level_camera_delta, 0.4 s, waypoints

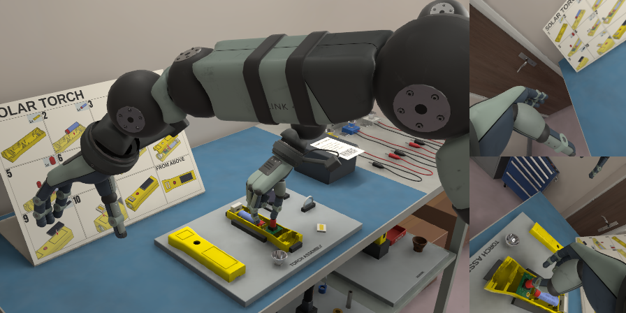R 77 535 871, 1 100 1, -86 1 -50, 13, tips 14 21 105, 13 58 105, 6 36 62, -8 33 55. L -175 360 561, 0 100 0, 93 0 -38, 81, tips 13 10 103, 18 -89 104, 3 -89 105, -11 -90 102. Base. Camera 602, 1 43 90, 100 -3 0

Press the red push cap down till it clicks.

R520484511498500502504t498497500i500503500m500500500r500500500 L499500501500500500500 B500500500
